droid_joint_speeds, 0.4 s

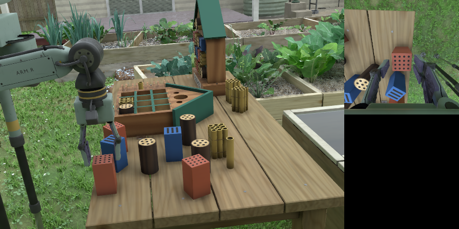R joints 107 98 -80 103 100 -98 -93, 511 -398 101, 0 0 -100, -100 -2 0, 60. Torso joints 617. Base. Camera 638 -1190 505, 6 93 -37, 99 -9 -7

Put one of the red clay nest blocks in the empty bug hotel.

[0.00, -0.03, -0.02, 0.01, -0.03, 0.02, 0.01, 0.50, 0.000, 0.000, 0.000, 0.000]
